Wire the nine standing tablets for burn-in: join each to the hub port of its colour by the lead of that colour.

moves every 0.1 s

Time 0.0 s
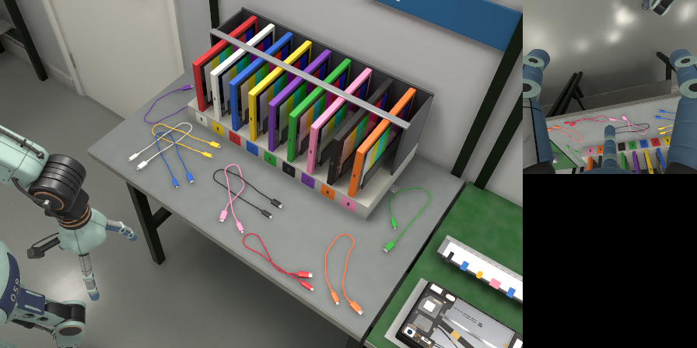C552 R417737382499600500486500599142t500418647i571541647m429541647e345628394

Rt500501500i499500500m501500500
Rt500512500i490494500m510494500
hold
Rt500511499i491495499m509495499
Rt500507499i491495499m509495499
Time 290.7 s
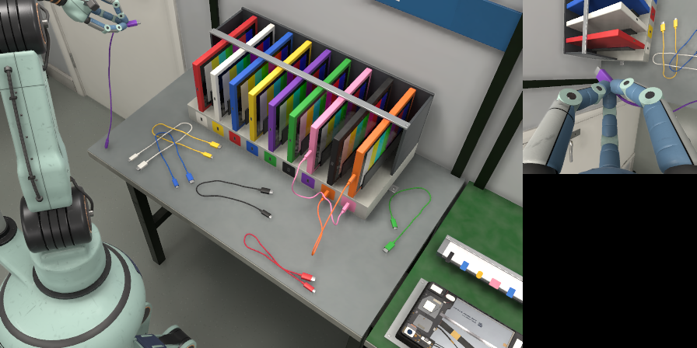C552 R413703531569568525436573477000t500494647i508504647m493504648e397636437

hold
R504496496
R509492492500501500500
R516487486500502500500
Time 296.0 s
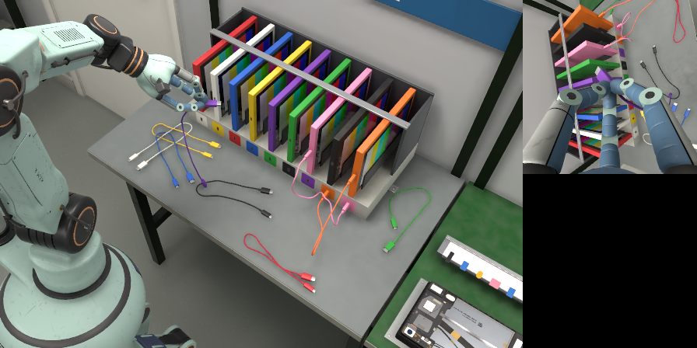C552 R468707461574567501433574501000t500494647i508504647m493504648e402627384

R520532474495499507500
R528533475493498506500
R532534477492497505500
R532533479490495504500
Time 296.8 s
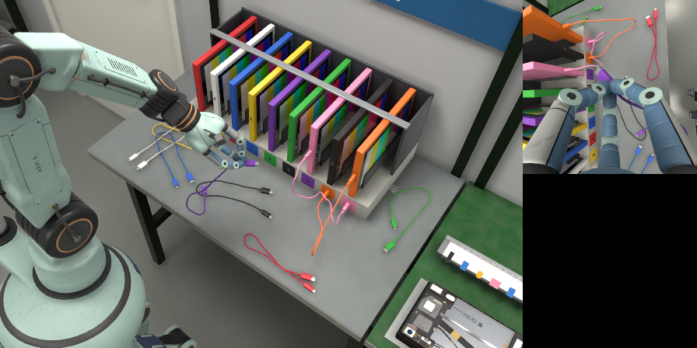C552 R490735443565575492426562473000t500494647i508504647m493504648e406627402

R515525496487491500500
R514524498486490499500
R513523498486489498500
R512521499486488498500
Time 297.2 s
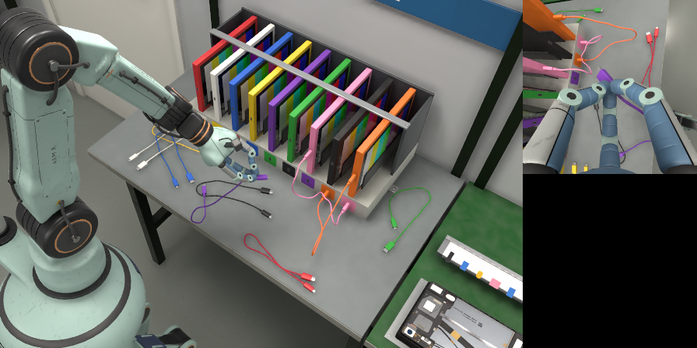C552 R496745441568572487432554451000t500494647i508504647m493504648e417630414

R511521501486488497500
R509521502486488496500
R508521503486488496500
R506520504486488496500
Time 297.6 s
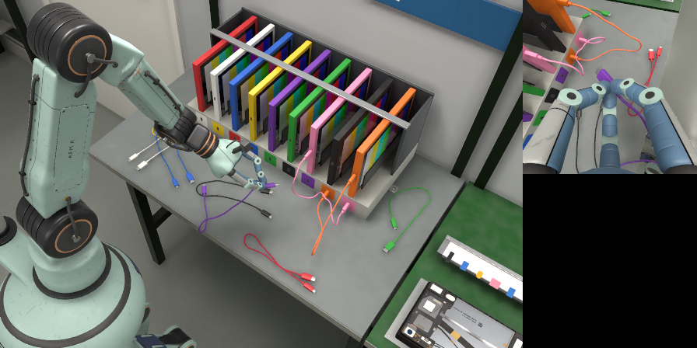C552 R500754441574566485446544429000t500494647i508504647m493504648e427635424

R504519505487488495500
R502520505487487495500
R501520505487487494500
R501519506488488494500
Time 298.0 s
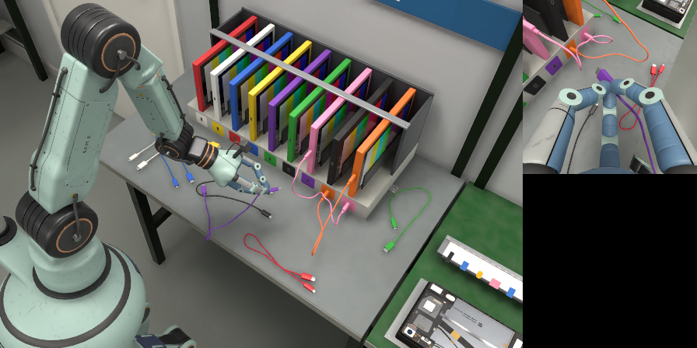C552 R502763444581557487464531412000t500494647i508504647m493504648e436643435

R501518506489488494500
R501518505489487493500
R502518505489487492500
R502518506489487492500
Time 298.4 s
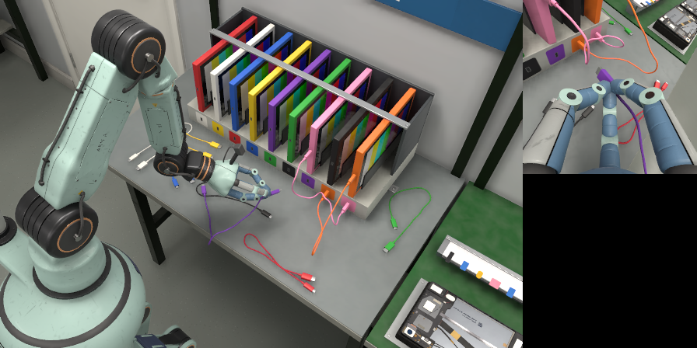C552 R503770446588547494484519403000t500494647i508504647m493504648e443654446

R502518506489487492500
R503518505490487491500
R504517505491487491500
R504514504492489492500
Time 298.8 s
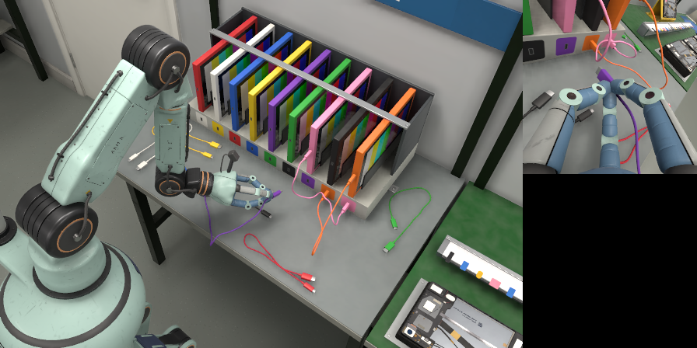C552 R504777449593535506505504400000t500494647i508504647m493504648e452669454

R503510503494491493500
R503509503495492493500
R504509503495492493500
R507512506495492493500
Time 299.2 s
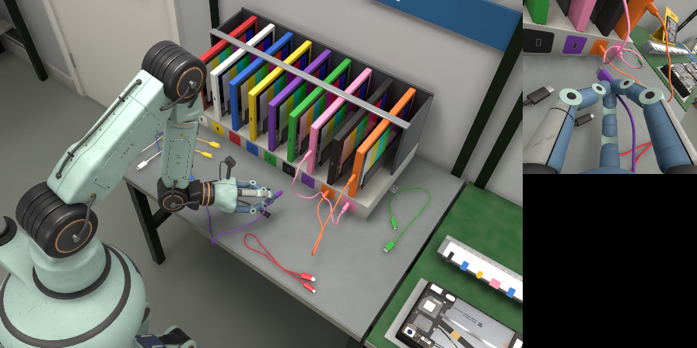C552 R506781451595526515517494402000t500494647i508504647m493504648e459680456

R511514510495493494500
R519515516497496496500
R525514521
R526512520
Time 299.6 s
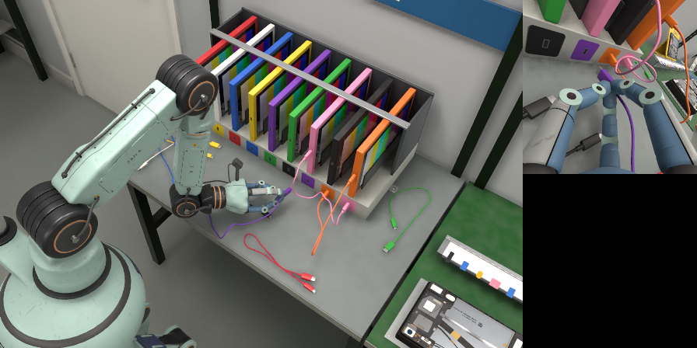C552 R514787458596521520523489403000t500494647i508504647m493504648e464689457

R523510517
R516506512
R510504508
R504502504
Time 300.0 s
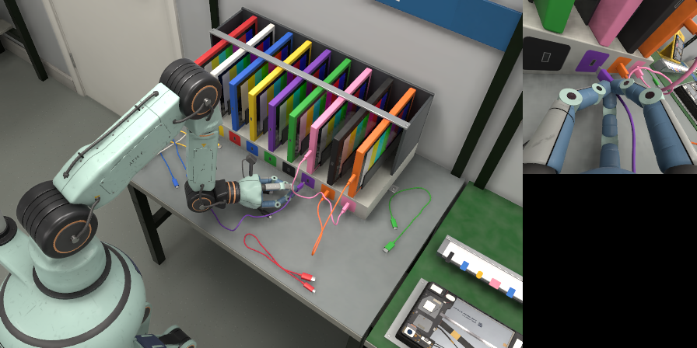C552 R521791464596521520523489403000t500494647i508504647m493504648e465691457

R501501501
hold
hold
R501501500500498501500
R503502501500496501500
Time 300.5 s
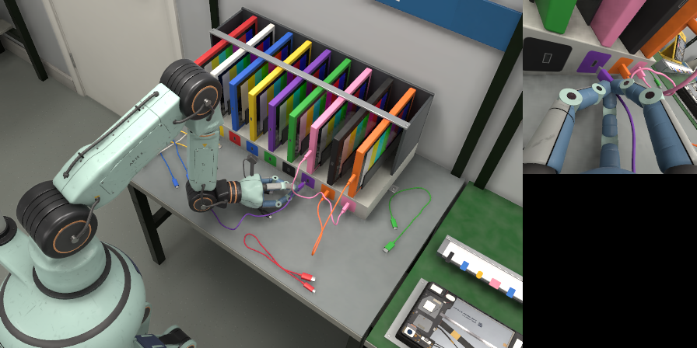C552 R522791464595522521524489404000t500494647i508504647m493504648e465691456

R504502501500496501500
R503502502
R503500504501499500500
R502500504
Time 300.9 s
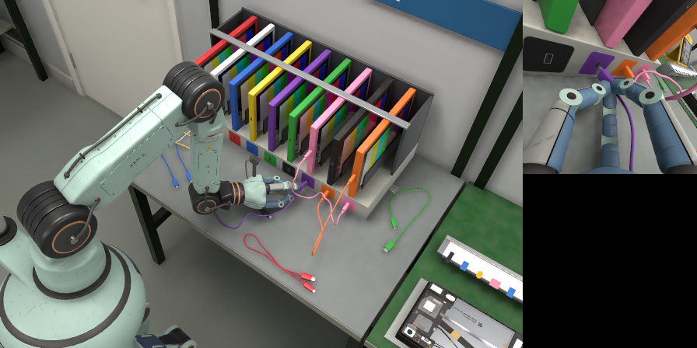C552 R523792465594522525528490404000t500494647i508504647m493504648e467691455

R502500502
R501500502
R501500502
hold
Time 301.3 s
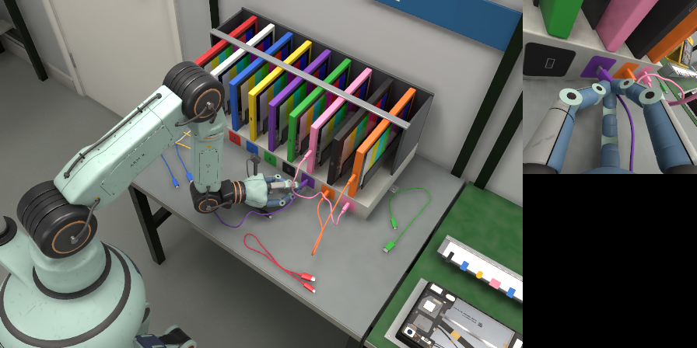C552 R524792466594522525528490405000t500494647i508504647m493504648e467691455

R501500501
R502499500
R503498500
R502498501
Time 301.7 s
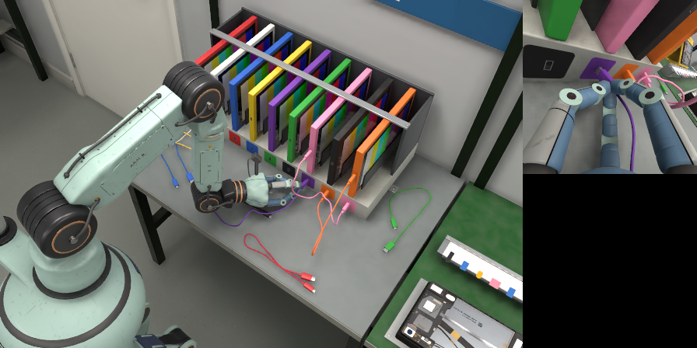C552 R524791466594522525528490405000t500494647i508504647m493504648e467691454

R501500503499500500500
R502501503498500499500
R502503503498499499500
R502504504498499499500i491495495
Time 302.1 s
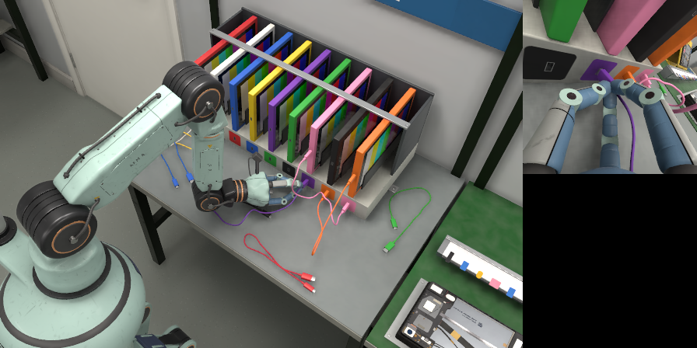C552 R525792467594522525528488405000t500494647i507504647m493504648e467691455

R503504504498499499500m510494494
R504504505497499499500
R505504505
R505503506
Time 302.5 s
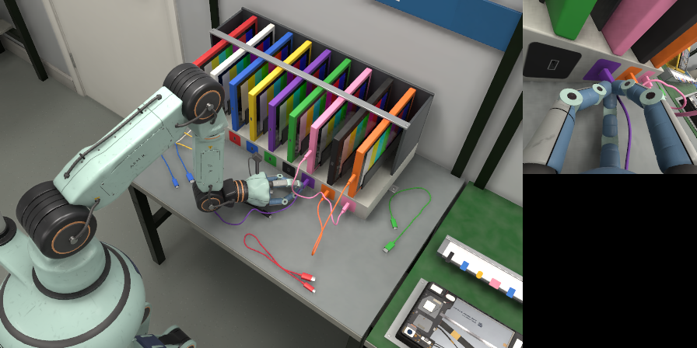C552 R525793468594521525529484406000t500495647i507506647m493504648e467693455

hold
R504501504
hold
Rt500506497
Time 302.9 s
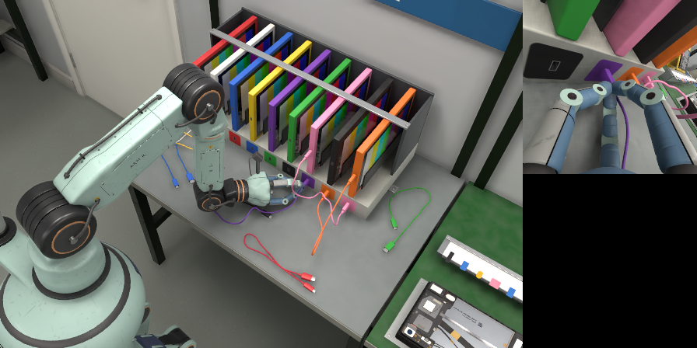C552 R526793469594522525528484405000t500495647i507506647m492505648e467693456

hold
hold
R502500502
R500500500
R500501498
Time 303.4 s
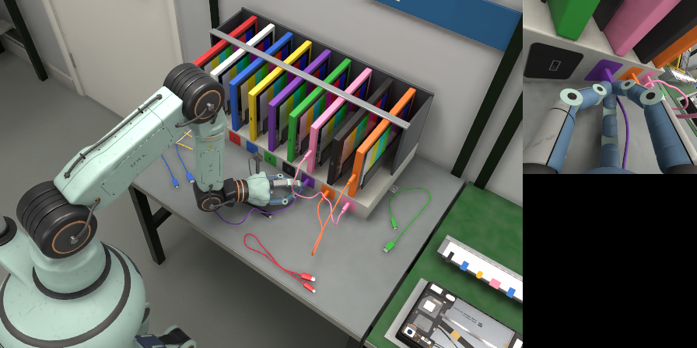C552 R525793468594522525529484406000t500495647i507506647m492504648e467693456

R499500497
R498500497
R498500497
R498501497
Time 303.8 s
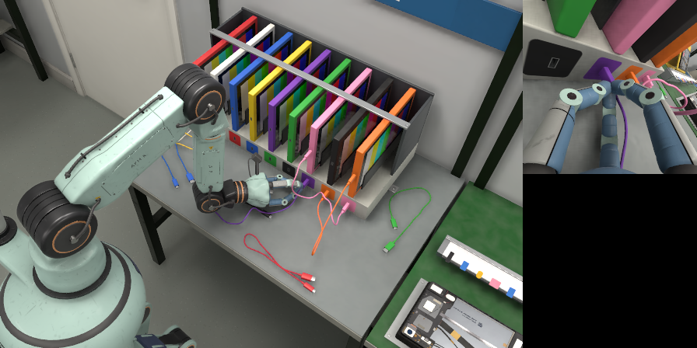C552 R525793468594521525529484406000t500494647i507505647m493503648e467693455

hold
Rt500508496i491494495m511494494
Rt500509495i490494494m512493493
hold
R499499500t500504497i494496496m507496495
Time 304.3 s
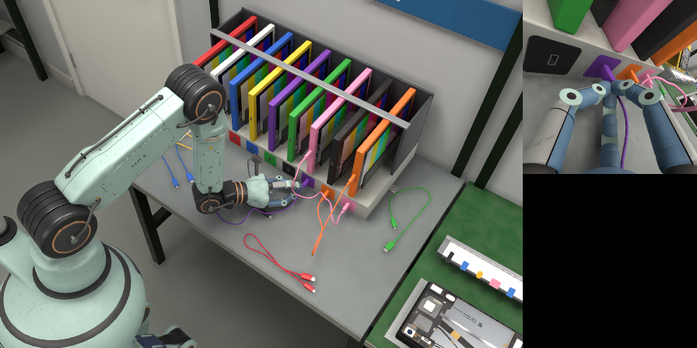C552 R525793467594522525529484406000t500494647i506504647m494503648e467693455

R499498500t500494499i503501499m498502498
R497496500t500489500i509505500m491505499
R494495501t500489500i509505500m491506499
R489495503m491506500
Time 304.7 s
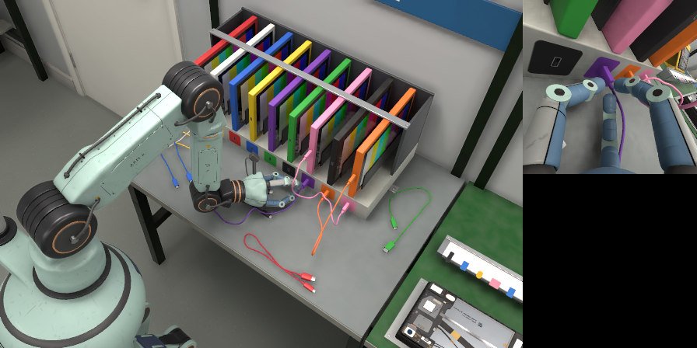C552 R523792467594522525529484406016t500483647i514508646m486508646e466692456

R484494503m496503500
R479487502
R479481501
R487486500
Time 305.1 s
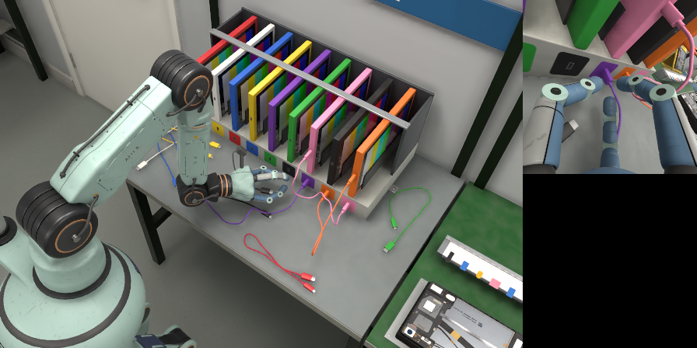C552 R514786468594522526529484406021t500482647i516509647m484510646e461686459

hold
hold
hold
R495495503502502501500t500504500i497498500m504498500
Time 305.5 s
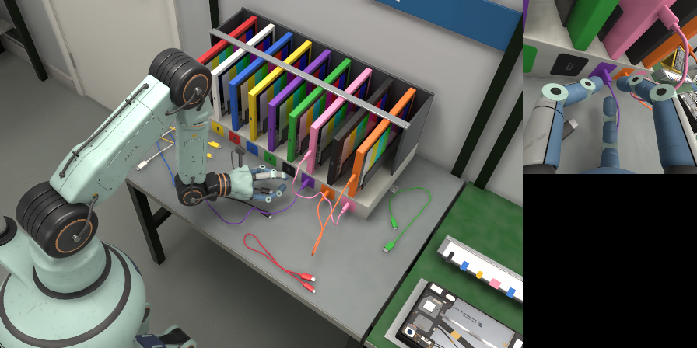C552 R514785468594522525529484405021t500482647i516509647m484510646e460685459

R490490505506504503500t500507497i492496496m507496497
R487488507510507504500t500503500i497499500m503498500
R485488508513509505500t500508496i490495495m509495495
R486491508514509506500t500499501i502501502m499500502
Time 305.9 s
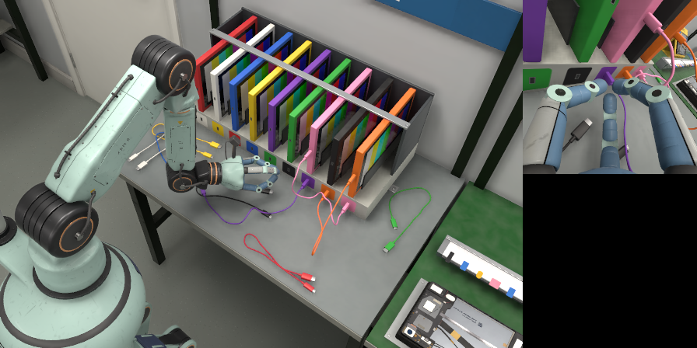C552 R508780471595525519519502402005t500489644i508505644m491505644e452679462

R489495506515510505500t500505498i494496497m506496497
R492498504515510504500t500496502i505502503m496502503
R493499504515510505500i504502502
R494500503514510505500t500496502
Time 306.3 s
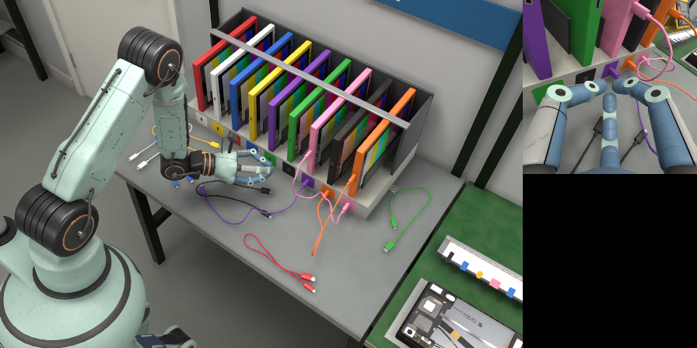C552 R505779473595528510503524403010t500486646i511506646m489506646e446675464

R495501502514511504500
R495502501515511504500
R495502500514511505500
R496502500514511505500
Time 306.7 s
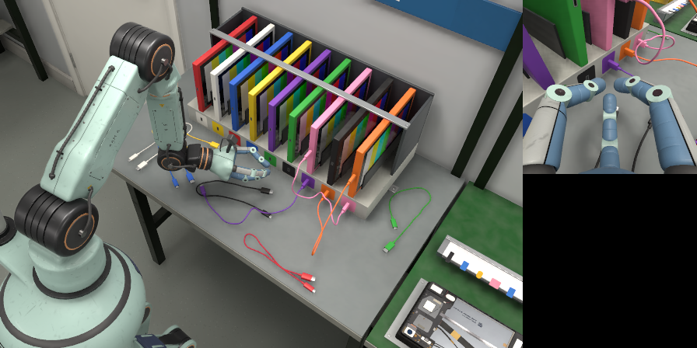C552 R502781472594533501485544411013t500486647i513507647m488507647e442673465

R497502500514511505500
R497502500514510504500
R496502500514510504500
R496503501514511504500
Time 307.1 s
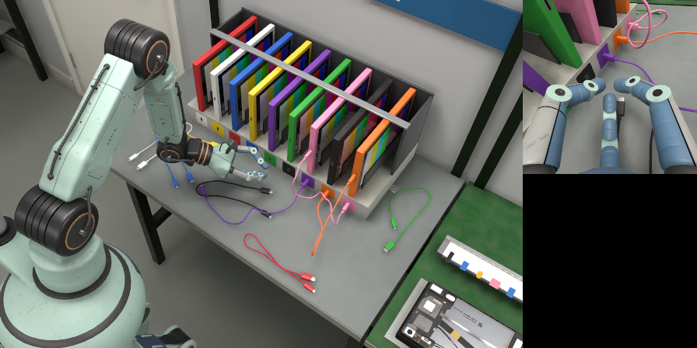C552 R501782472592540494469560427013t500486647i513507647m488507647e440671464

R496502501514511504500
R495502500514511504500
R495503500514511504500
R496503500513511504500
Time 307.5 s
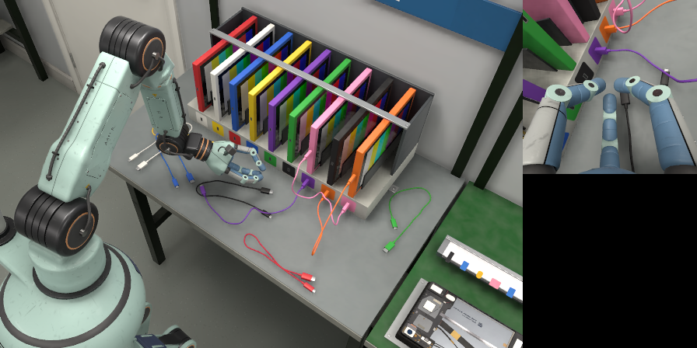C552 R499783472587547488454572447013t500486647i513507647m488507647e438669464

R496502501513511504500
R495502501514511504500
R495503500514512504500
R495503500514512504500
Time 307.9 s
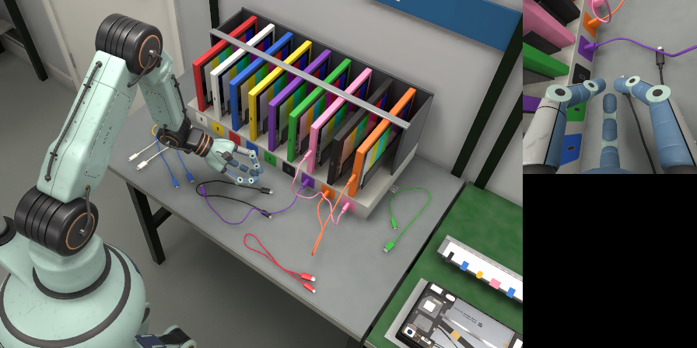C552 R496784472582555484443577472013t500486647i513507647m488507647e437666462

R495503501513512504500
R495502501513512504500
R496503501514512504500
R496503501514512504500
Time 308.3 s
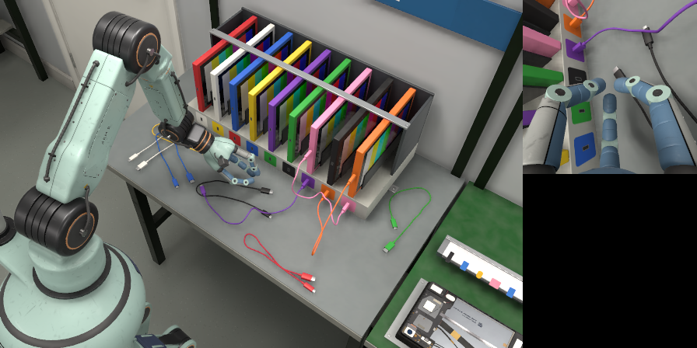C552 R494786473575563481436577499013t500486647i513507647m488507647e437664461

R496502501513511503500
R496502501510509503500
R497504500507506502500
R500512500503503501500
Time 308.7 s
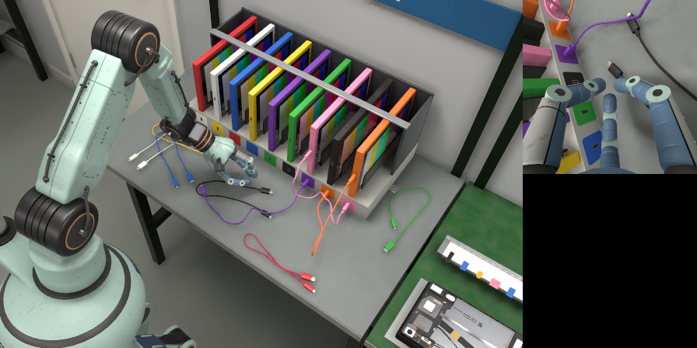C552 R493788473571568482434574517013t500486647i513507647m488507647e437662459

R501520499
R501519500
R501513500
R500506500
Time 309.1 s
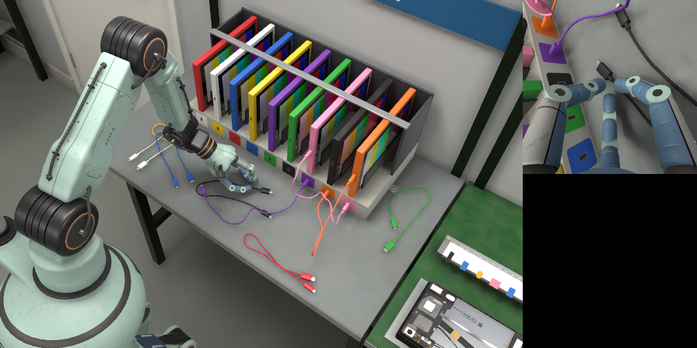C552 R493795473571568481434573517013t500486647i513507647m488507647e439668463

R500502500
R500500500
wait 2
R502500499
R504500498
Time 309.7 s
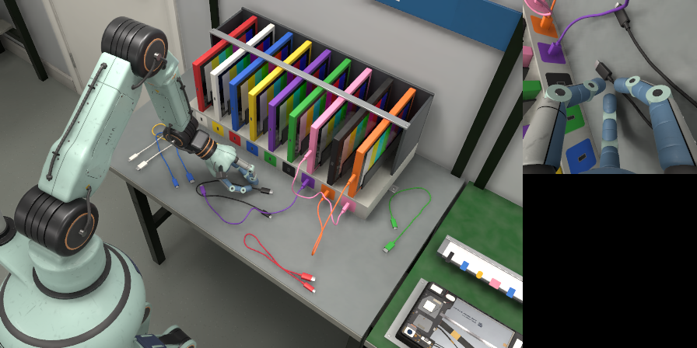C552 R493795473571568481434573517013t500486647i513507647m488507647e439669463

R506501498
R506501498
R505501497
R505501497
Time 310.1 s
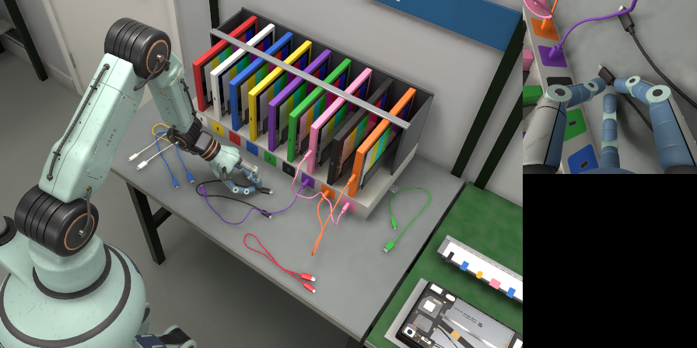C552 R496795472571568481434573517013t500486647i513507647m488507647e441669462

R505502498
R505502499
R505502499
R504503499
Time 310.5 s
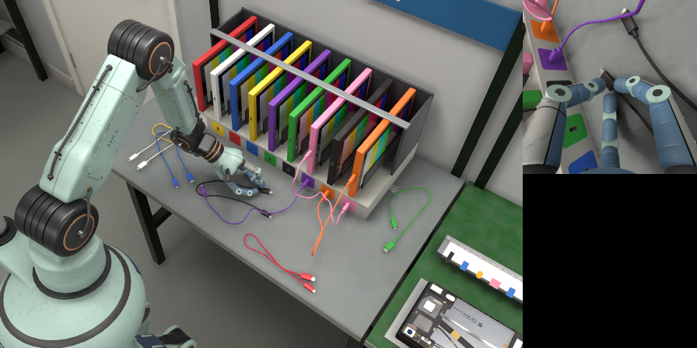C552 R498796471571568481434573517013t500486647i513507647m488507647e443670462

R502504499
R501503500
R500502501
R500502500
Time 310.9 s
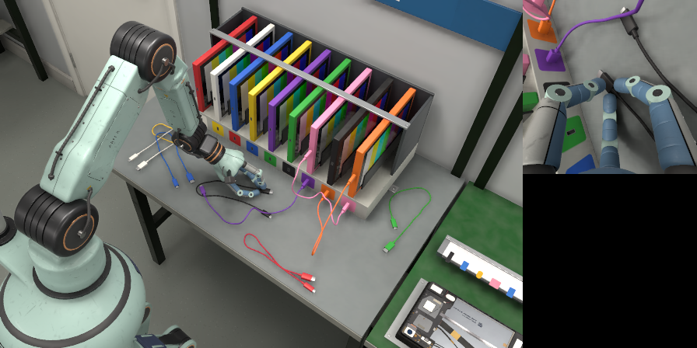C552 R498797471571568481434573517013t500486647i513507647m488507647e443671462

R500503500
R500503500
R500503500
R500500500
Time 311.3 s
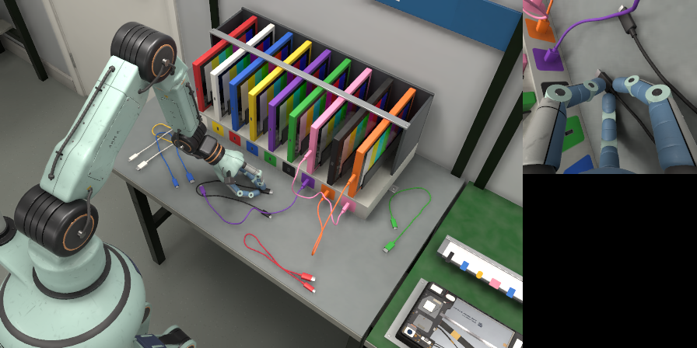C552 R498798471571568481434573517012t500486647i513505646m488505646e443672463

Ri500503501m499503501
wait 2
Ri500503501
hold
Rt500504500i497500500m503500500
R501501500t500505500i496498500m504498500
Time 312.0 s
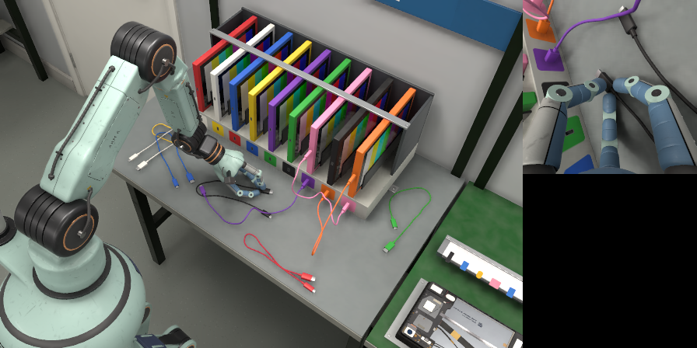C552 R498798471571568481434573517010t500487647i511506647m488506647e443671463

R501502500t500505500i495498500m505498500
Rt500505500i496498500m504498500
R500502500t500505500i495498500m505498500
Rt500505500i495498500m505498500
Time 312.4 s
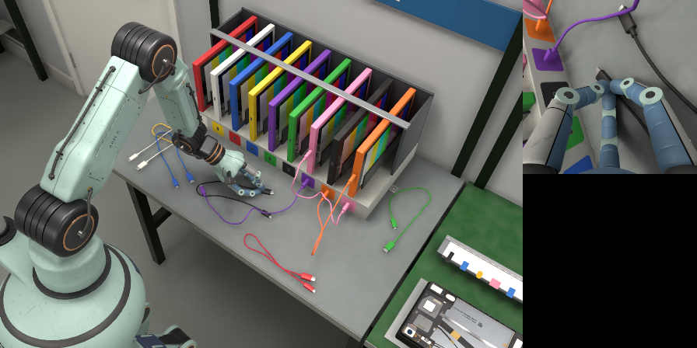C552 R498798471571568481434573517001t500492648i508503647m492503647e443672463

Rt500506500i499501500m501501500
R501502500t500508499
Rt500509495i489495494m511495494
hold
Rt500508495
hold
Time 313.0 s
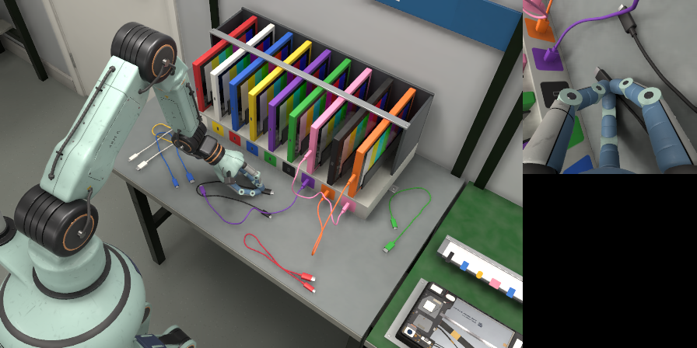C552 R498798471571568481434573517000t500493648i508503647m492503647e443672463

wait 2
R501500500
R501497500
R501492500
R500488500
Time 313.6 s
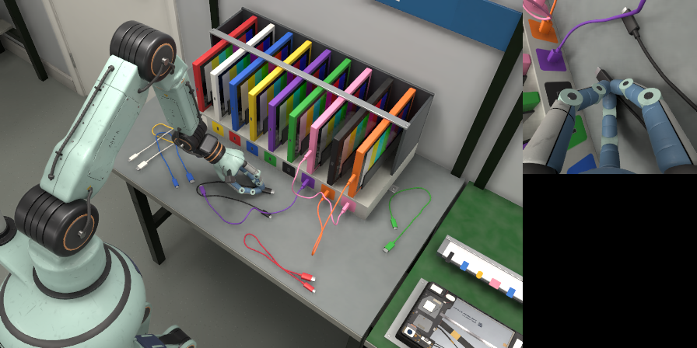C552 R499796471571568481434573517000t500494648i507504648m493504648e443670462

R500484500
R500482500
R500486500
hold
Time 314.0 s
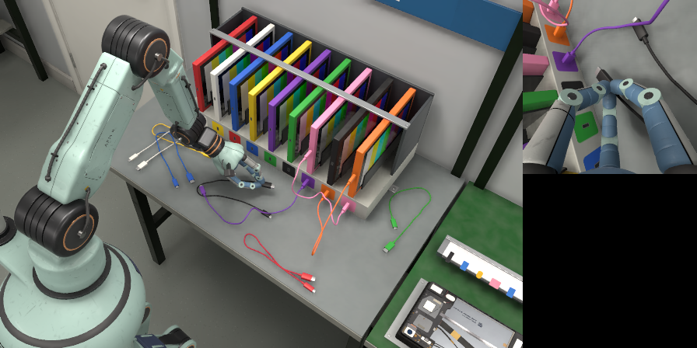C552 R499790471571568481434573517000t500494648i507504648m493504648e441665459

R500499500
hold
hold
R500497500
R500494500
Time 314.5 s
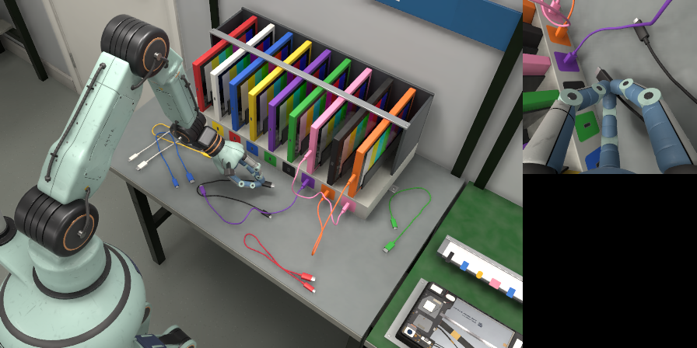C552 R499789471571568481434573517000t500494648i507504648m493504648e441664459

R501494499498497499500
R502496499494494498500
R503497498490492497500
R503498498488490497500
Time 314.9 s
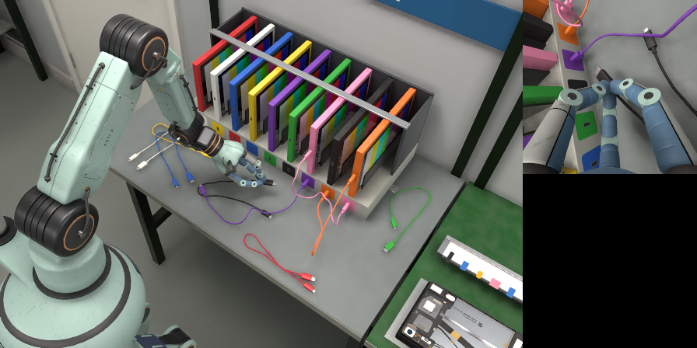C552 R500787470575564481435576503000t500494648i507504648m493504648e441664459

R503498497487489496500
R504498497486489496500
R504498497485489496500
R504497497486488496500
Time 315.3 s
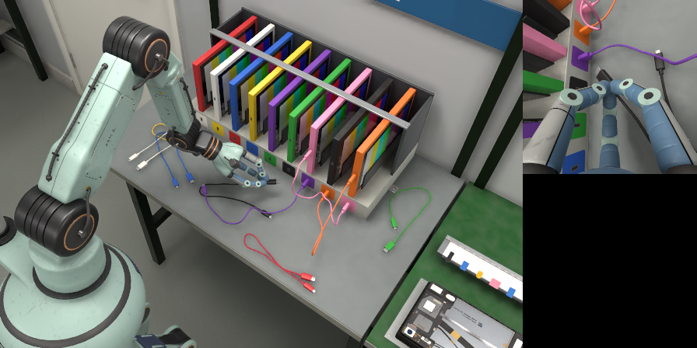C552 R502786469581556482442577476000t500494648i507504648m493504648e441667461

R503497497486489496500
R504497497486489496500
R504498498485489496500
R504497497485489496500
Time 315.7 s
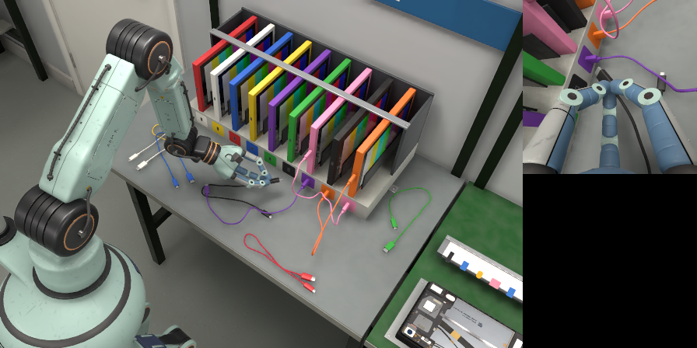C552 R503784468587547485452572450000t500494648i507504648m493504648e442669462

R503497498486489496500
R503497498486489495500
R503498498486489495500
R503498498485489496500
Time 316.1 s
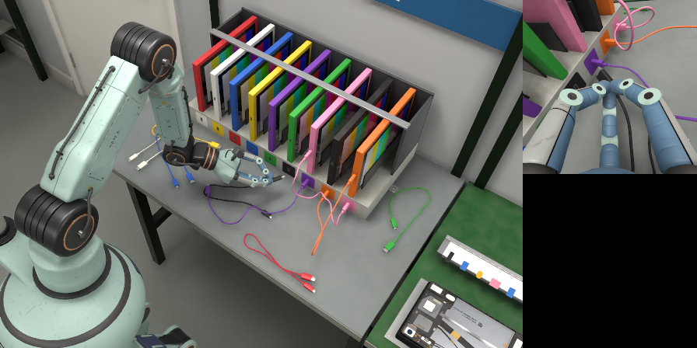C552 R505783467592539491467562429000t500494648i507504648m493504648e443672463

R502498499485490496500
R502498499486490495500
R501498499486490495500
R501498499485489495500
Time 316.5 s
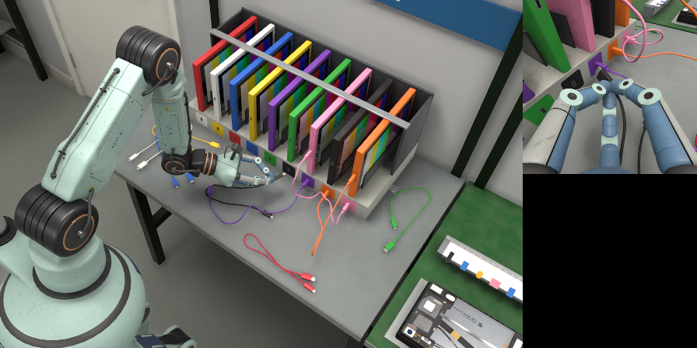C552 R506782467595531498483546413000t500494648i507504648m493504648e445675464

R500498500485489496500
R500498501486489496500
R499498500486490495500
R499499500485490495500
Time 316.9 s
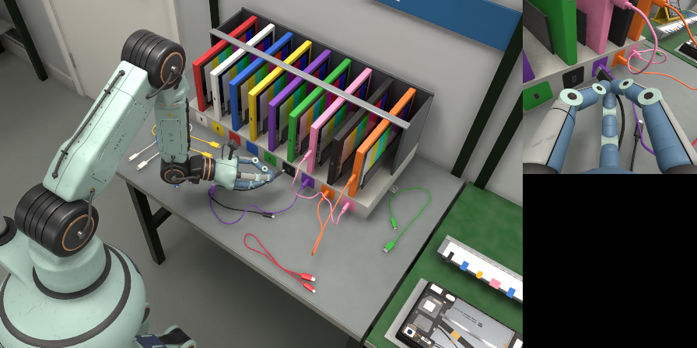C552 R505781468596525507500526403000t500494648i507504648m493504648e447678464

R500500500485490496500
R500500500486490496500
R499503500486490495500
R499506500486490495500
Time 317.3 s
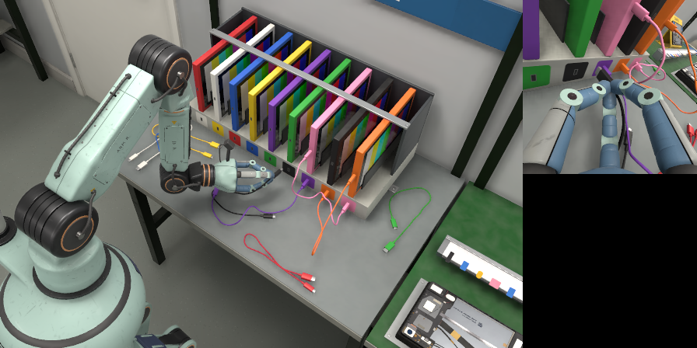C552 R505782468596522516516504401000t500494648i507504648m493504648e450681464

R500508500488491495500
R500510500491493496500
R505515507495495497500
R511520515498498499500
